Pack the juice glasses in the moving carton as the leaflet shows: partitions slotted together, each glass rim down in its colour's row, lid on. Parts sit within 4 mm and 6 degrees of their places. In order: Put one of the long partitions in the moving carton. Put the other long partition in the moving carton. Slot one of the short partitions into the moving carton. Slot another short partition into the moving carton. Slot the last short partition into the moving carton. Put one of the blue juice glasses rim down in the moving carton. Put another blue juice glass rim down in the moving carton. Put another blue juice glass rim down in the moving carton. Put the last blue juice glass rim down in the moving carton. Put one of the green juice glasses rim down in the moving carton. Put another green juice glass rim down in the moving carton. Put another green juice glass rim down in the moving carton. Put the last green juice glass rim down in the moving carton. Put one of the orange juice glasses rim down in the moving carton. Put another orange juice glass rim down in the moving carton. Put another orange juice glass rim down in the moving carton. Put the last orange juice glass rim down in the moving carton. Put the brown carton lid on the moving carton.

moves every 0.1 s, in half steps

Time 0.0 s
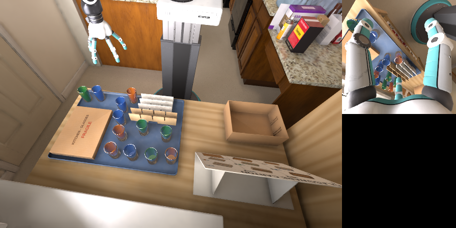C556 R418624429500600500598500481158t500410647i585472647m553573647r447573647l415472647e473483465

R502498501t500501500i498501500m499499500r501499500l502501500
Rt500503500i495502501m497496501r503496501l505502501
Rt500526507i490503503m490487505r510487505l510503503
Rt500526507i490503503m490487505r510487505l510503503
Rt500526505i491503502m490486504r510486504l509503502
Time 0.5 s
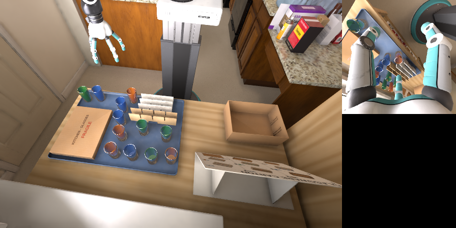C556 R418624429500600500598500481133t500431653i577475649m545563651r455563651l423475649e473483465

Rt500527502i494502501m490486503r510486503l506502501
Rt500527500i495502500m490486502r510486502l505502500
Rt500526497i495502500m490486501r510486501l505502500
Rt500526495i495501500m490486500r510486500l505501500
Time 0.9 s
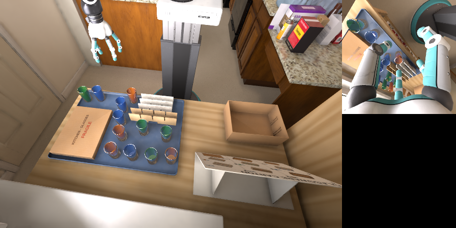C556 R418624429500600500598500481084t500464654i569478650m533546653r467546653l431478650e473483465

Rt500522493i495501499m490486499r510486499l505501499
Ri496501499m490486498r510486498l504501499
Ri496502499m490487497r510487497l504502499
Ri495502499m491487496r509487496l505502499
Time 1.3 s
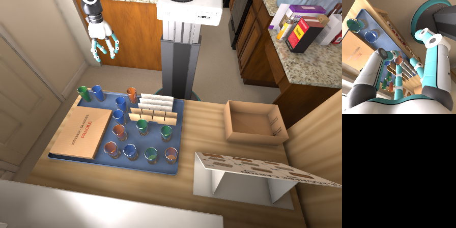C556 R418624429500600500598500481042t500485647i563479649m521529652r479529652l437479649e473483465

Ri495502499m491488496r509488496l505502499
Ri495502499m493489496r507489496l505502499
Ri495502498l505502498
R502498504i496501499l504501499
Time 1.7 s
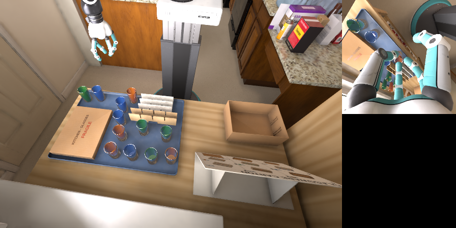C556 R418624429500600500598500481020t500486647i557482647m512516647r488516647l443482647e473483465

hold
Rm499500500r501500500
hold
hold
B501501501
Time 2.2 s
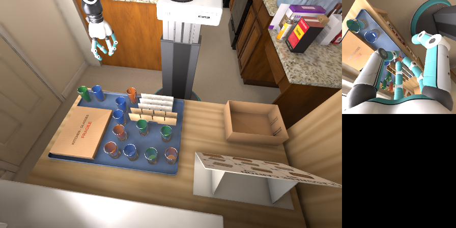C556 R419624429500600500598500481018t500486647i555482647m511515647r489515647l445482647e473483465

B508507506
B517515512
B521519515
B516515512
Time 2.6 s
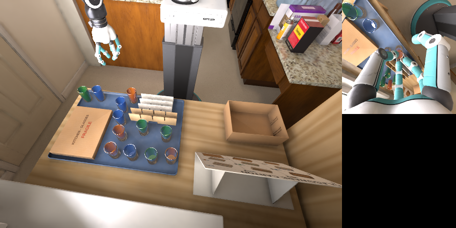C556 R426624418500600500599500485018t500486647i555482647m511515647r489515647l445482647e478483457

hold
hold
hold
hold
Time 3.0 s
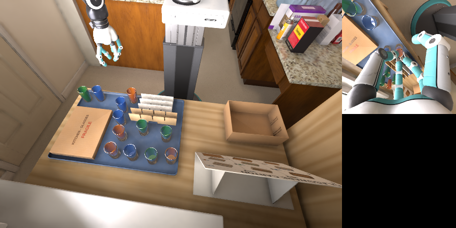C556 R427624418500600500599500485018t500486647i555482647m511515647r489515647l445482647e480483455

hold
hold
hold
hold
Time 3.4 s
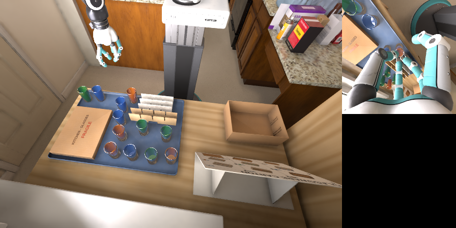C556 R427624417500600500599500485018t500486647i555482647m511515647r489515647l445482647e480483455

hold
R501506503e500508500
R502522501e500524500
R502538501e500538500
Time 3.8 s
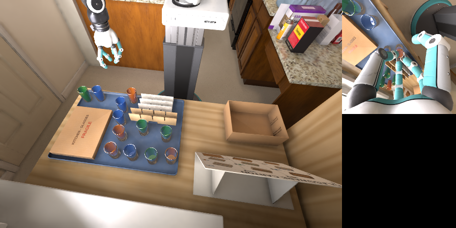C556 R427627417500600500599500485018t500486647i555482647m511515647r489515647l445482647e480486455

R502546501e497546498
R502548501e495546497
R501544503e498542499
R501532503e505538503
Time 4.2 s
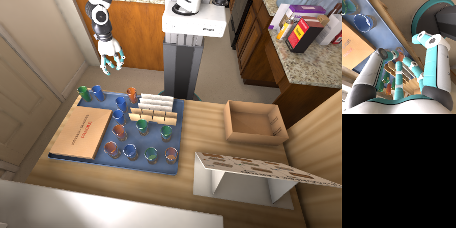C556 R427638417500600500599500485018t500486647i555482647m511515647r489515647l445482647e479495454

Re507522504
R502500501
hold
hold
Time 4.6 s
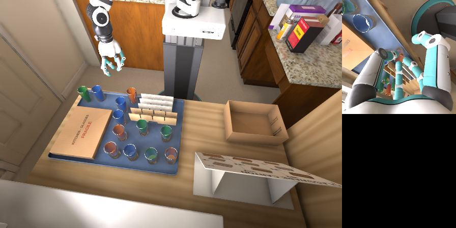C556 R427639417500600500599500485018t500486647i555482647m511515647r489515647l445482647e480498455

hold
R517508485500514500500
R538516465500530500500
R559524445500544500500
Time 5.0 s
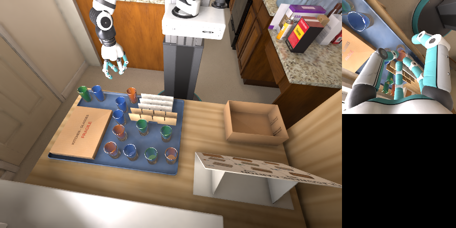C556 R432641412500600500596500471018t500486647i555482647m511515647r489515647l445482647e481498452

R571530434500556500500
R578532427500564500500
R578534425500568500500
R577534426498566499500
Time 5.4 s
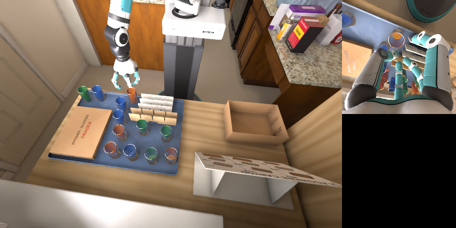C556 R446648398500600501575501434018t500486647i555482647m511515647r489515647l445482647e484502442

R578534427497564501500
R577532426497562501500
R577532426498558499500
R577532426498558499500
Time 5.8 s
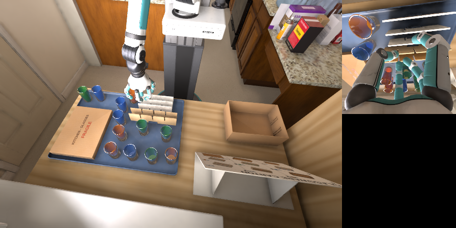C556 R465656379500600501534501406018t500486647i555482647m511515647r489515647l445482647e490507430

R575532428498560499500
R567530437498556499500
R556524446498548499500
R542518459498536499500
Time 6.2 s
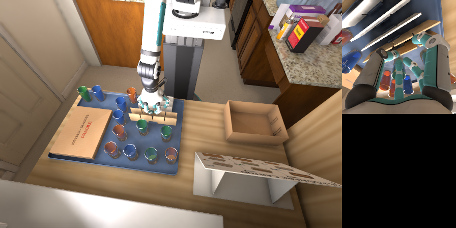C556 R478662367500600501499501400018t500486647i555482647m511515647r489515647l445482647e496514419

R529510471498524499500
R513504487498512499500
R504500498
hold
hold
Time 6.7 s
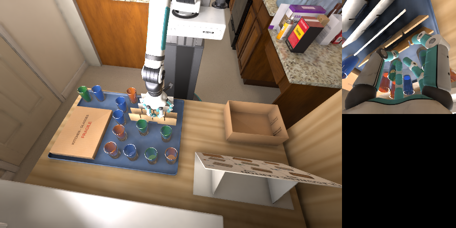C556 R482664363500600500487500401018t500486647i555482647m511515647r489515647l445482647e498516417

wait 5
R498498503
hold
hold
hold
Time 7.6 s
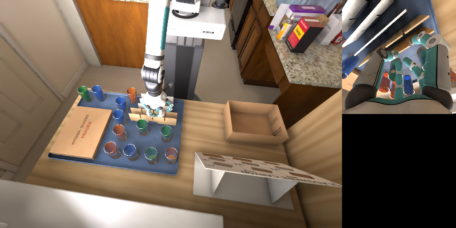C556 R482664363500600500487500401018t500486647i555482647m511515647r489515647l445482647e498516417

R500514500500502500500
R499528497500504500500
R499534497
R501530498
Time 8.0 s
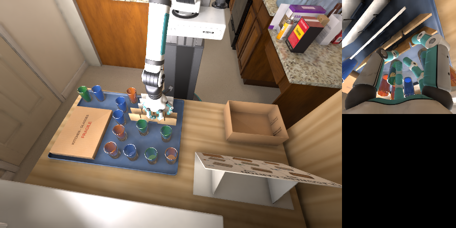C556 R482668362500600500486500401018t500486647i555482647m511515647r489515647l445482647e498520414

R501528503
R501524503
R499514502
hold
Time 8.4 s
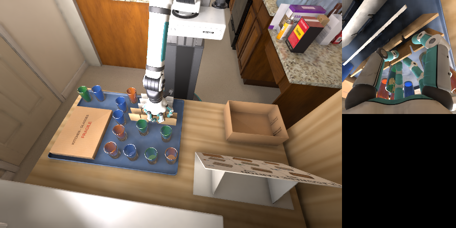C556 R482674362500600500486500401018t500486647i555482647m511515647r489515647l445482647e497524411

hold
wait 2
Rt500506499m497495498r503495498
hold
Rt500507499m497495498r503495498
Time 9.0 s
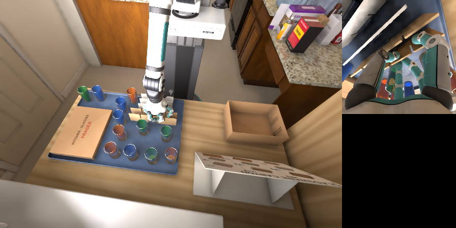C556 R482674362500600500486500401010t500490646i555482647m509512646r491512646l445482647e497524412

Rt500505499m497495498r503495498
Rt500504499m496495498r504495498
Rt500506497
Rt500508496m496495497r504495497
Rt500509495m496495497
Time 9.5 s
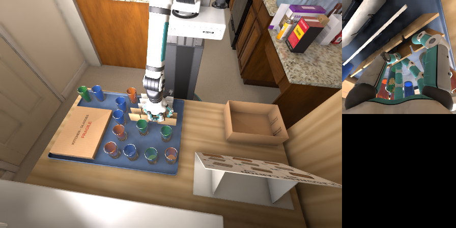C556 R482674362500600500486500401004t500493646i555482647m507509645r493509645l445482647e497524412

Rt500510494
Rt500510494
Rt500510493
hold
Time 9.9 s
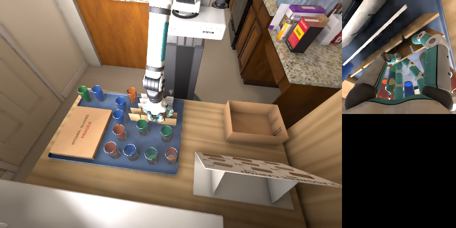C556 R482674362500600500486500401004t500494646i555482647m507510645r493510645l445482647e497524412

R499496502
R499480502
R499462502
R501442503
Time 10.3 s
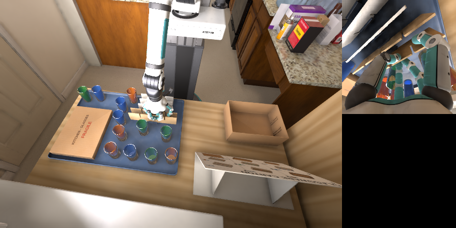C556 R482670362500600500486500401004t500494645i555482647m507510645r493510645l445482647e497521413

R501426503
R506410502
R519404501
R553422497
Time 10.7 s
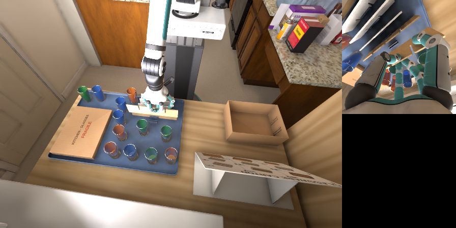C556 R483655362500600500486500401004t500495645i555482647m507510645r493510645l445482647e501509423

R588450492
R609476489
R616492489
R619500489
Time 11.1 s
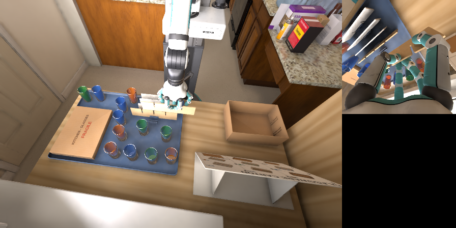C556 R506646360500600500486500401004t500495645i555482647m507510645r493510645l445482647e512505425

R618502490
R618500490498498499500
R619500489
R618500490
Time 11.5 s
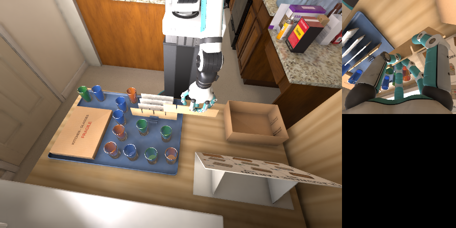C556 R529646357499600500486500401004t500495645i555482647m507510645r493510645l445482647e525507424

R616500489
R616500489
R618500490
R618500490
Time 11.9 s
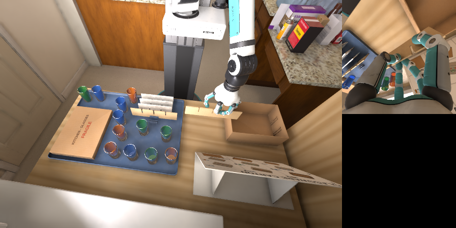C556 R558647354499600500486500401004t500495645i555482647m507510645r493510645l445482647e537511422

R616500489501498498500
R616500489
R618500490
R618498490
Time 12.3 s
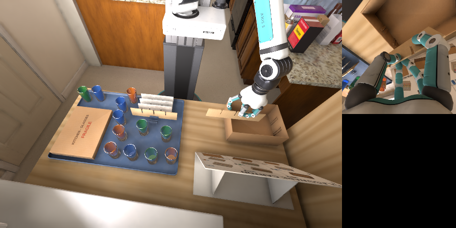C556 R581647352499600501487500401004t500495645i555482647m507510645r493510645l445482647e549518420

R615498491
R605500491
R590500491
R567498494
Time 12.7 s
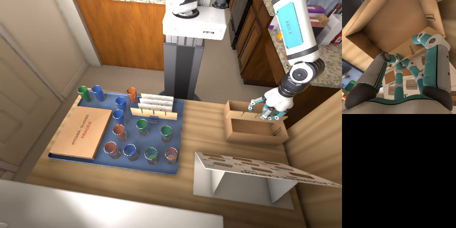C556 R605647349499600501487501401004t500495645i555482647m507510645r493510645l445482647e560527419

R544498499
R522498500
hold
R499498502498500499500
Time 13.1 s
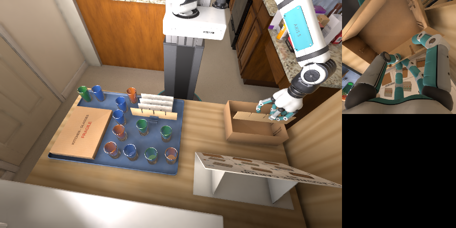C556 R614647348500600501487500401004t500495645i555482647m507510645r493510645l445482647e563531419

R498498503
hold
hold
hold
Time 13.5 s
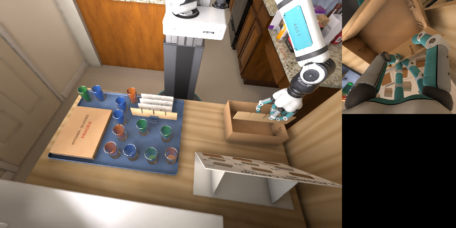C556 R614648348500600500487500401004t500495645i555482647m507510645r493510645l445482647e563530419

R497504508491500506500
R498512511484500513500
R502512511487500513500
R504510505494500508500
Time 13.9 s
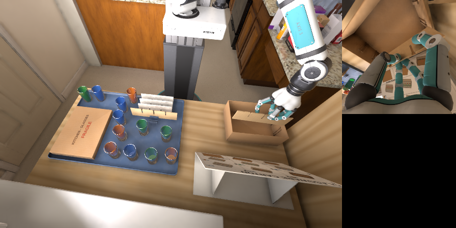C556 R614650349492599492487491401004t500495645i555482647m507510646r493510645l445482647e566530421

R502508501
R502508501
R503504502
R506500502
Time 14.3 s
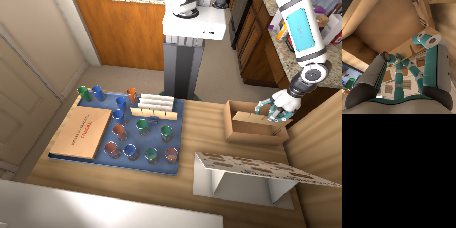C556 R615652349491599492488491401004t500495645i555482647m507510646r493510645l445482647e567532421

R503500502499500497500
R498502503499500494500
R491506503498500492500
R489510502500500490500
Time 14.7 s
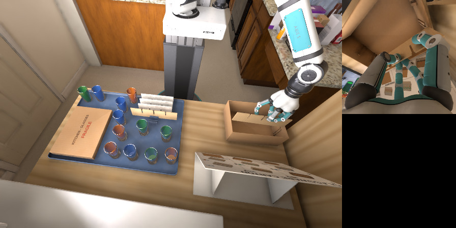C556 R615653349495600491487491401004t500495645i555482647m507510646r493510645l445482647e566531420

R491516503
R493522503
R496520502
R497512501
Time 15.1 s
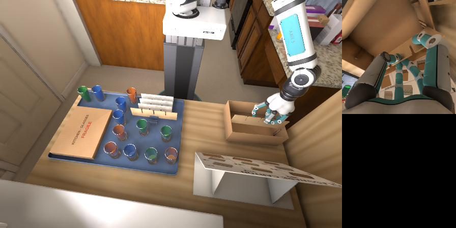C556 R614658349497600492487491401004t500495645i555482647m507510646r493510645l445482647e566533419

R497506501
R497502501
R499500504
R499500509
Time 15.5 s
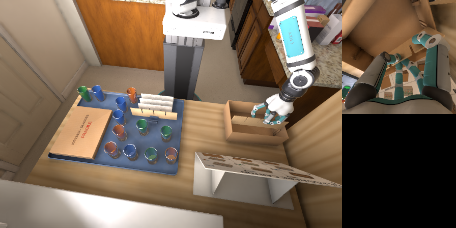C556 R614659349498600492487491401004t500495645i555482647m507510646r493510645l445482647e566534419

R498502506
R498502499
R498504499
R497504501
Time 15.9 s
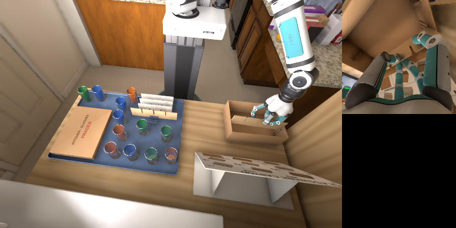C556 R614660349498600492487491401004t500495645i555482647m507510646r493510645l445482647e566534419

R498502503
hold
hold
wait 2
R498486503
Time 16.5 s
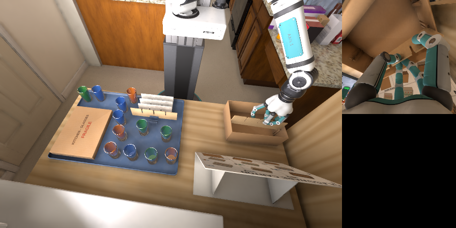C556 R614660349498600492487491401004t500495645i555482647m507510646r493510645l445482647e566534419

R498476503
R499478502
hold
hold
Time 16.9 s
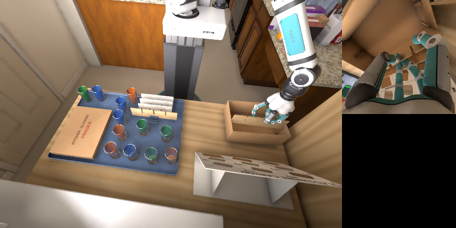C556 R614657349498600492487491401004t500495645i555482647m507510646r493510645l445482647e566532419

hold
hold
hold
R500490500
